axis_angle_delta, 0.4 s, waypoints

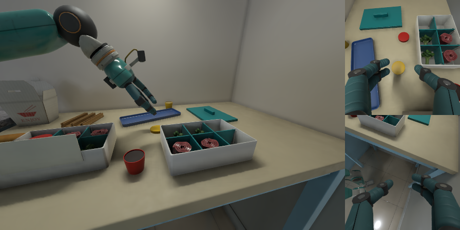R 404 -235 96, 33 56 -76, 93 -34 16, 39, tips 0 -29 146, 12 27 146, -12 28 147. L 448 288 96, 48 -39 -79, -71 -70 -8, 52, tips 0 34 145, 12 -35 146, -12 -35 146. Base. Head 32 20. Camera 187 49 195, 80 49 -35, 53 -85 0

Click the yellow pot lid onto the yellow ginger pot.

right position: 0.0 0.1 -0.1; rotation: -0.89 0.40 -0.23 0.1; gripper: 4.0; thumb: 0.0 0.0 -0.1; index: 0.0 0.0 0.0; middle: 0.0 0.1 0.0
left position: 0.3 1.4 -4.0; rotation: -0.20 -0.60 -0.77 7.6; gripper: 5.6; thumb: 0.0 0.3 0.0; index: 0.0 -0.1 0.0; middle: 0.0 -0.1 0.0
base: 0.0 0.0 0.0
